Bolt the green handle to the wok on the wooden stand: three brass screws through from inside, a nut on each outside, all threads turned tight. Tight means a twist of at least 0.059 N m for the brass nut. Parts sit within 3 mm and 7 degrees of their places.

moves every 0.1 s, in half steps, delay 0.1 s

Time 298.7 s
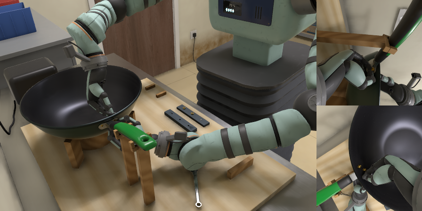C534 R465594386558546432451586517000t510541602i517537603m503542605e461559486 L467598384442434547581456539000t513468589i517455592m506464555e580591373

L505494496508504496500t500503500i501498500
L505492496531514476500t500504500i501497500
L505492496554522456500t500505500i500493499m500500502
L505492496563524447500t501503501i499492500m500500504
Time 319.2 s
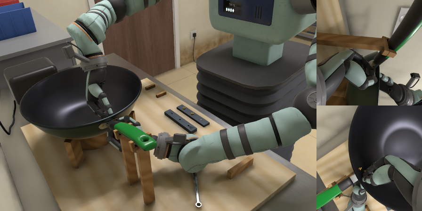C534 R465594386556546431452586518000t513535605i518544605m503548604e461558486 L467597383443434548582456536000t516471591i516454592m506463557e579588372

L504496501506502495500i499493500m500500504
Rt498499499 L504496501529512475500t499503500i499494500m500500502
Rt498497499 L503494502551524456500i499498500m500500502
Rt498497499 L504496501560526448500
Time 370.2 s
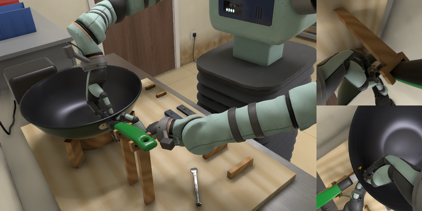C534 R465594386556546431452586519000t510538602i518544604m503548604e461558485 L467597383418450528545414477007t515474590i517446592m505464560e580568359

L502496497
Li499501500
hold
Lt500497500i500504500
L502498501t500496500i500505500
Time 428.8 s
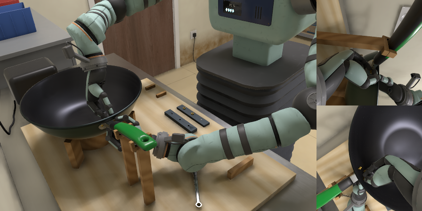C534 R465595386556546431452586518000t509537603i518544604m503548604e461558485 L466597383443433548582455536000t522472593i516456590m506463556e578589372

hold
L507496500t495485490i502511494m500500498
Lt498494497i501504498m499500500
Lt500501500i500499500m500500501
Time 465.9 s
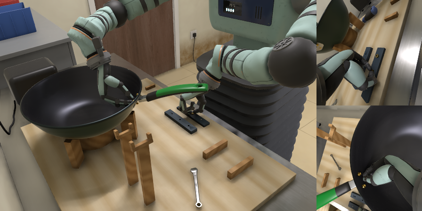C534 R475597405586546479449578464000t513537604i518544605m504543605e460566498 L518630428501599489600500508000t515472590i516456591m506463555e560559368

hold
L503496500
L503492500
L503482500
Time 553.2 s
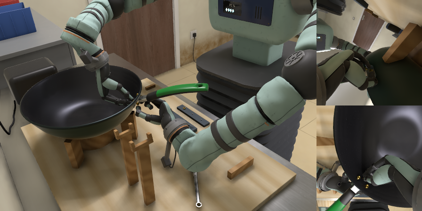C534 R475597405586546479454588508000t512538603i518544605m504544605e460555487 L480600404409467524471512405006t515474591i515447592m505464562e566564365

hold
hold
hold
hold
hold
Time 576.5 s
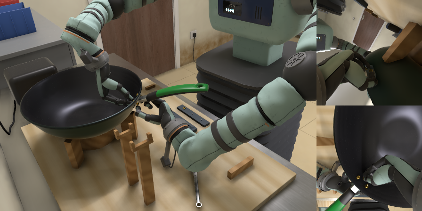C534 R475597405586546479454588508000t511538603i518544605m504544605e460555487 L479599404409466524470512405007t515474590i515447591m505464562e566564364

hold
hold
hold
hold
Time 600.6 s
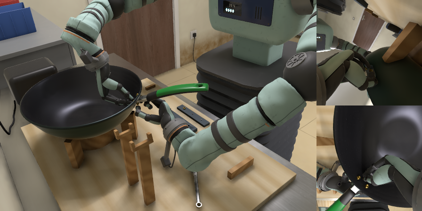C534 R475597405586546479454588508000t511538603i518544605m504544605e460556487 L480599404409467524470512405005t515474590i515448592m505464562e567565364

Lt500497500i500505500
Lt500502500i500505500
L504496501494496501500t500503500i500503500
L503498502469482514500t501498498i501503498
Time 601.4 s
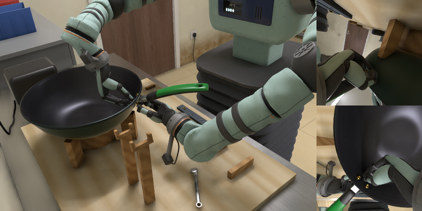C534 R475597405586547479454588508000t511538603i518544605m504544605e460555487 L480599405411459519491474404000t515470589i516454592m505463560e568558361

L502498501431472528500t500495499
L502498501457484517500t500494498i501506497m500500498
Lt500493497i501507496m500500498
Lt499492496i501508496m500500498
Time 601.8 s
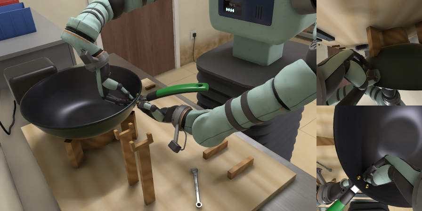C534 R475597405586547479454588508000t511538603i518544605m504544605e460555487 L480600405415452523517435426000t516471590i516454592m505463557e572554358

L502494501t499491496m500500498
Lt500493497i501506497
L502494501499498502500t500498499i501502499m500500501
L501492498t500501500i500499500
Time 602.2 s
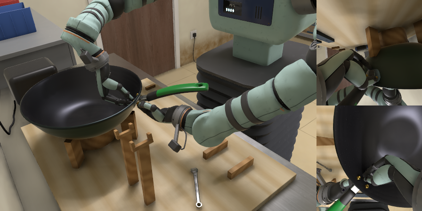C534 R475597405586546479454588508000t511538603i518544605m504544605e460555487 L480600405416452523517434427000t516471591i516454592m505463555e572554358

Lt500502500
L502494501504502498500t500503500i500498500
L502494501533514487500t500504500i500498500
L502494501561526476500t499505500i500496500
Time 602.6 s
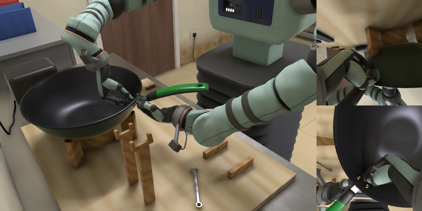C534 R475597405586546479454588508000t511538603i518544605m504544605e460555487 L480600405415452523517435426000t517471590i516453592m505463557e572554358

L502494501570532471500
L503496500570534468500t500501500
L506498499571536466500t499499500i499498500m500500503
L504496498566536470500m500500504
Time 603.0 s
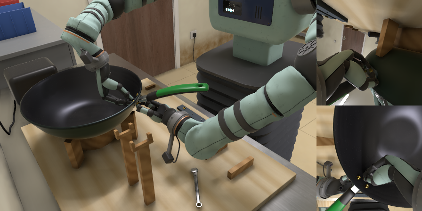C534 R475597405586547479454588508000t511538603i518544605m504544605e460555487 L479599404410461521484485402007t516475590i516449592m505463557e568561362

L503498500540524480500m500500504
Lm500500503
L504496501
hold
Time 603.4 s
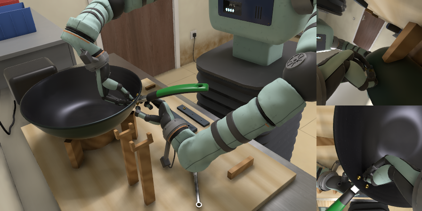C534 R475597405586546479454588508000t511538603i518544605m504544605e460555487 L479599404409466525470512405006t515474590i515447592m505464561e567565365

Lm500500501
hold
hold
hold
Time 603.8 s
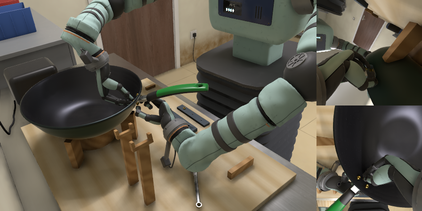C534 R475597405586546479454588508000t511538603i518544605m504544605e460555487 L480599404409466525470512405006t515474590i515447592m505464562e567565365

hold
hold
hold
hold
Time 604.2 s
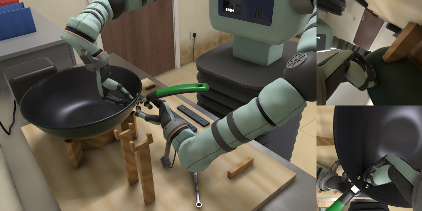C534 R475597405586546479454588508000t511538603i518544605m504544605e460555487 L480599404409466524470512405006t515474590i515447592m505464562e567565365

hold
hold
hold
R508500499
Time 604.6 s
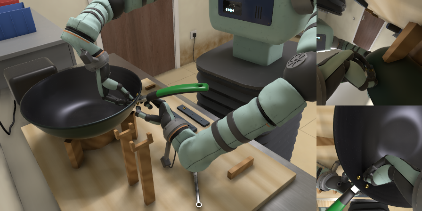C534 R475597405586546479454588508000t511538603i518544605m504544605e460555487 L480599404409466524470512405006t515474590i515447592m505464562e567565365

hold
hold
L503496502i500501500
Lt500496500i501505500
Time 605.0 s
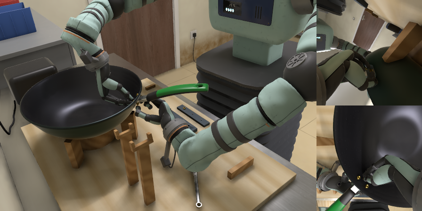C534 R475597405586546479454588508000t511538603i518544605m504544605e460555487 L479599404409466524470512405006t515474590i515447592m505464562e567565365

hold
L504496501i501505500
Lt499497500i500505500
L504496501496496502500t499502500i500505500
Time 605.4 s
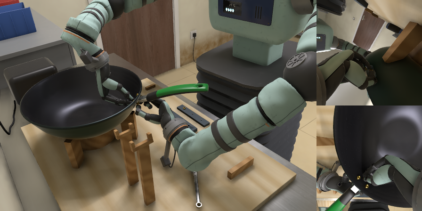C534 R475597405586546479454588508000t511538603i518544605m504544605e460555487 L479599405409466524470512405001t515471590i516452592m505464562e567565365

L503498502472482514500t500501500i500501500e499476492
L502498501444470527500t501497498i501503497m500500499
L502498501430464532500m500500498
L502498501427464532500t500495499i500504498
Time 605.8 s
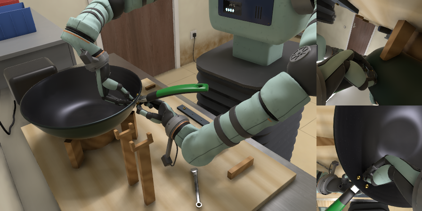C534 R475597405586546479454588508000t511538603i518544605m504544605e460555487 L480599405410462521483488402000t515472590i516454592m505464562e567560362

L502498501427468532500t500495498m500500497
L503498500431472528500i501505498
L503496502457484517500t499494498i501506497m500500497
L503496502
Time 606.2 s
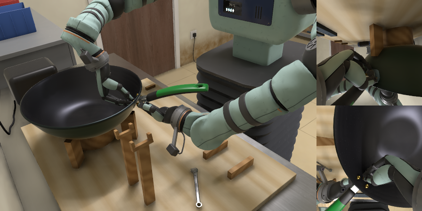C534 R475597405586546479454588508000t511538603i518544605m504544605e460555487 L480600405415452523516436425000t516471590i516454592m505464559e572554358

Lt499493497i502507496m500500498
Li502508495m500500498
Lt499494497i501507496
L503494500499498502500t500498499i499502499m500500501
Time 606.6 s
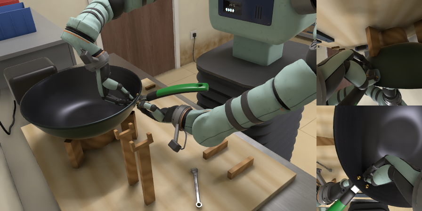C534 R475597405586546479454588508000t511538603i518544605m504544605e460555487 L480600405416452523517434426000t516470590i518455592m505464556e572554358

L501492498t500501500i498499500
Lt500502500i499498500
L503494500504502498500t500503500i499498500
L503494500531514486500t499504500i499497500
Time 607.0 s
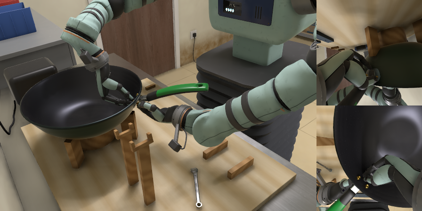C534 R475597405586546479454589508000t511538603i518544605m504544605e460555487 L480600405416451523518434427000t517470590i516453592m505464557e572554358

L502494501559526475500t499505500i499496500
L502494501572532469500t500503500
L504496501573534468500t500500501i500497500
L506498499570536468500i500498500m500500502
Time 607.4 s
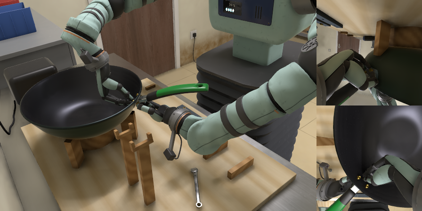C534 R475597405586547479454588508000t511538603i518544605m504544605e460555487 L479599404412457520496465406006t516475590i515449592m505464557e569556360

L504496498566536470500t499499501m500500504
L504498498540522480500t499499500
Lm500500503
L504496501503500500500
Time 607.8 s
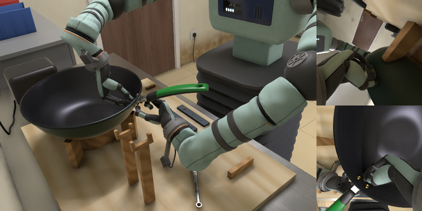C534 R475597405586546479454588508000t511538603i518544605m504544605e460555487 L479599404409466524471511405006t516474591i515447592m505464561e567565364

hold
hold
hold
hold
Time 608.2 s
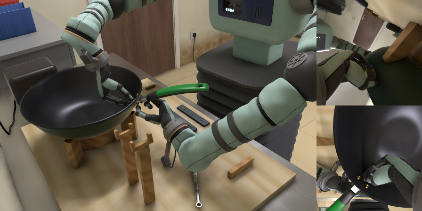C534 R475597405586547479454588508000t511538603i518544605m504544605e460555487 L480599404409466524471512405006t515474591i515447592m505464562e567565364

hold
hold
hold
hold
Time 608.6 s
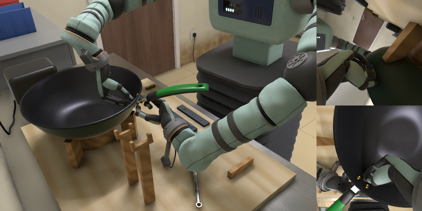C534 R475597405586546479454588508000t511538603i518544605m504544605e460555487 L480599404409466524471512405006t515474591i515447592m505464562e567565364

hold
hold
hold
hold
L503496502t499497500i500504500
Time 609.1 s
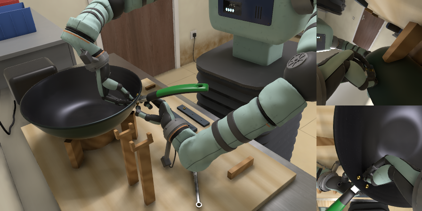C534 R475597405586546479454588508000t511538603i518544605m504544605e460555487 L480599404409466524471512405006t515474591i515447592m505464562e567565364

Lt499496500i500505500
L503496502i501505500
Lt500497500i501506500
Lt501502500i501506500
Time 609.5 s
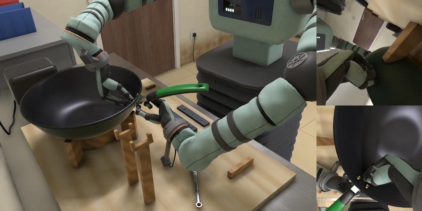C534 R475597405586546479454588508000t511538603i518544605m504544605e460555487 L479599405409467524471512405000t514471591i515452592m505464562e567565364

L504496501495498504500i500505499
L503498502471484515500t500498498i500503498
L502498501445468526500t500492496i501504496m500500498e503458482
L503498500431464531500t501489495i502507495m500500497
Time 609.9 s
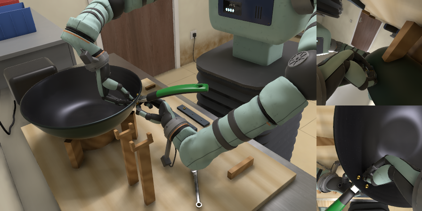C534 R475597405586546479454588508000t511538603i518544605m504544605e460555487 L480599405409464522475501403000t515472591i516455592m505464562e567563363

L503498502427466532500
L502500501427468532500i501508495m500500497
L502500501430472529500i499508495m500500497
L502496501457482517500
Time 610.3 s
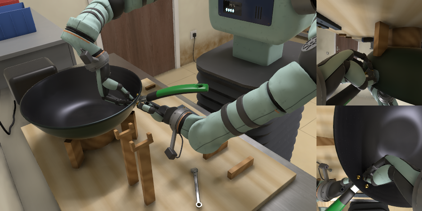C534 R475597405586547479454588508000t511538603i518544605m504544605e460555487 L480600405414454521507449414000t514470590i520455592m505464559e570555359

L503496502485494506500m500500497
hold
hold
Lt501491496m500499498
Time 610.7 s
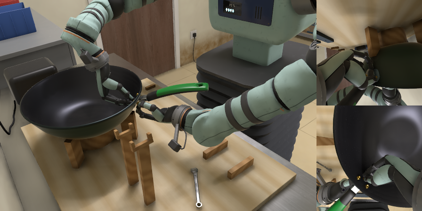C534 R475597405586546479454588508000t510538603i518543605m504544605e460555487 L480600405416452523518434427000t515469590i520458591m505464555e572554358

L503494502i497505497
L503494500t500495498i496501499m500500501
Lt499502500i496493501m500500505
L502494501t499506501i496489502
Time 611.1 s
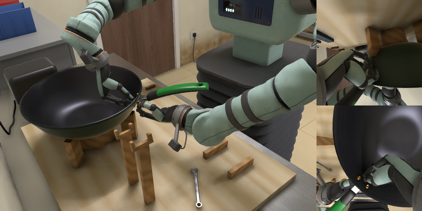C534 R475597405586546479454588508000t510537603i518543605m504544605e460555487 L480600404415452523518434427000t515467589i518458590m505463555e572554358

L503494502507504498500t500507501i497489502m500500505
L503492500535514487500t500506501i498491502m500500505
L502492501561524476500t500505501m500501503
L503496500572532469500i500499500m500500502
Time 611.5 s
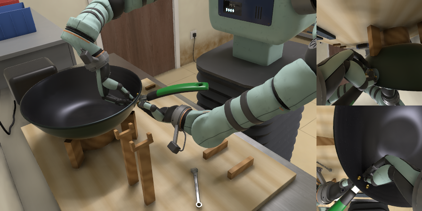C534 R475597405586547479454588508000t511537603i518543605m504544605e460555487 L480599405414453522511442419005t515472590i515448592m505463560e571554359

L503496500573536468500i500501500
L503496500572536469500t499499500
L504496498565534471500t500499500
L506498499536522482500
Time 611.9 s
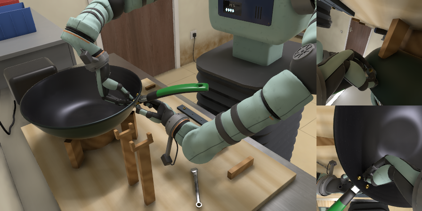C534 R475597405586546479454588508000t511537603i518543605m504544605e460555487 L479599404409464522476501403008t514475591i515447592m505463562e567564364

Lt500499500
L504496501503500500500
hold
hold
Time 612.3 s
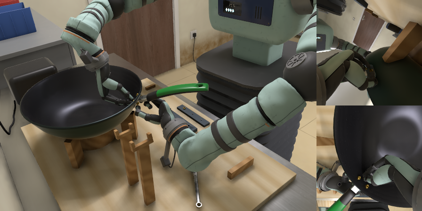C534 R475597405586546479454588508000t511538603i518543605m504544605e460555487 L480599404409466524470512405007t515474591i515447592m505463562e567565365

hold
hold
hold
hold
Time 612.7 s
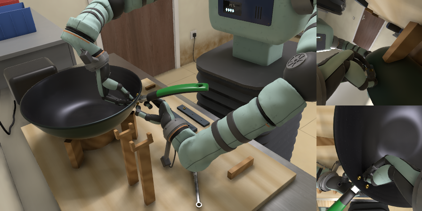C534 R475597405586546479454588508000t511538603i518543605m504544605e460555487 L480599404409466524470512405006t515474591i515447592m505463562e567565364

hold
hold
hold
hold
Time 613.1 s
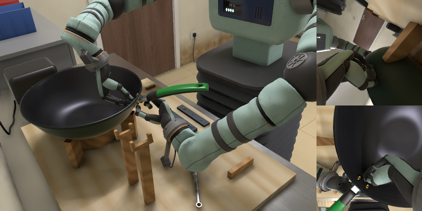C534 R475597405586546479454588508000t511538603i518543605m504544605e460555487 L480599404409466524470512405006t515474591i515447592m505463562e567565364

Lt500496500i501505500
L503496502
Lt500497500i501505500
Lt500497500i500505500
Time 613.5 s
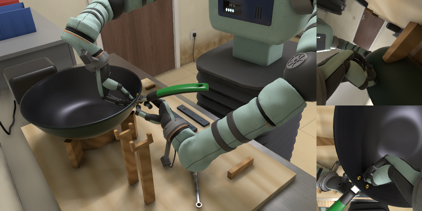C534 R475597405586546479454588508000t511538603i518543605m504544605e460555487 L479599405409466524470512405002t515472591i515450592m505463562e567565364

Lt500503500i500505500
L504496501495498504500t500501499i500501499
L503498500469484514500t501497498i501503497m500500499
L502498501445468526500t501493496i501506495m500500497
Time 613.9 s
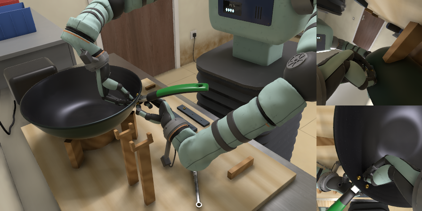C534 R475597405586546479454588508000t511538603i518544605m504544605e460555487 L480599405409466524471510405001t514472591i515454592m506463562e567565364

L503498502433464532500t501493497i501507496e509454482
L503498502427464532500t501493497m500500497
L502498501426466531500t501492496i502509495m500500497
L503498500430472529500t500491496
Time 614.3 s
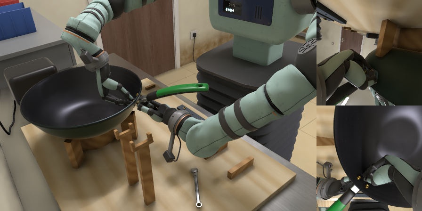C534 R475597405586546479454588508000t511538603i518544605m504544605e460555487 L480599405412456519499461408000t515471590i516454591m506463559e569556360

L503498500457484517500m500500497
L502496501485494506500
hold
Li500509495m500500498
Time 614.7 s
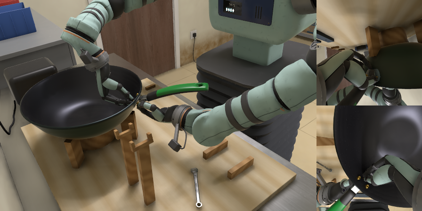C534 R475597405586546479454588508000t511538603i518544605m504544605e460555487 L480600405415452523518434427000t516470590i517454591m506463556e572554358

Lt499493497i500507496
L503494500t499498499i499502499m500500499
Lt500501500i499499500m500500501
L503492500i500498500
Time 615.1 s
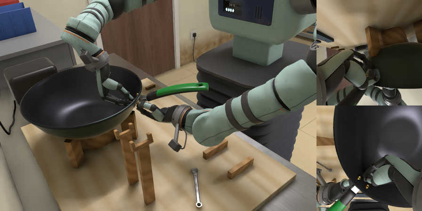C534 R475597405586546479454589508000t511537603i518544605m504544605e460555487 L480600405416452523518434427000t516470590i517454592m506463554e572554358

L503492500504502498500t500503500i500498500
L503494500531514489500t500504500i500497500
L502494501561526476500t500505500i500497500
L503496500572532469500
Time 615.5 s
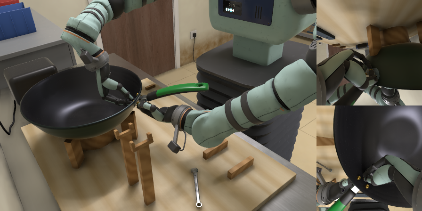C534 R475597405586547479454588508000t511538603i518544605m504544605e460555487 L480599405415452522512442420002t517472590i517451591m506463555e571554359

L503496500570534468500t500500501
L503496500570536468500t499499501i499498500m500500503
L504496498566536470500i498498500m500500505
L506498499540522480500t498500500m500500505
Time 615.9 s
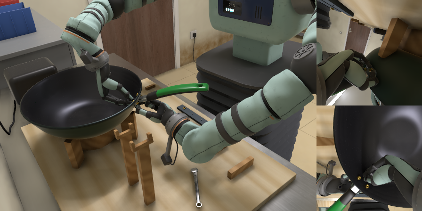C534 R475597405586547479454588508000t511538603i518544605m504544605e460555487 L479599404410462521480492402006t516474590i517449591m506463556e568561363

L504498501513508493500t499500500m500500504
Lt499500500i499500500
hold
hold
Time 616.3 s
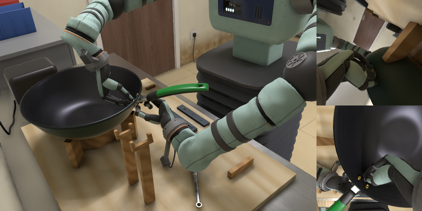C534 R475597405586546479454588508000t511538603i518544605m504544605e460555487 L479599404409467525470512405006t515474591i515447591m506463561e567565365

hold
hold
hold
hold
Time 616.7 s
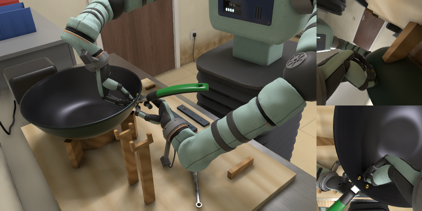C534 R475597405586546479454588508000t511538603i518544605m504544605e460555487 L479599404409466525470512405006t515474591i515447591m506463562e567565365

hold
hold
hold
hold
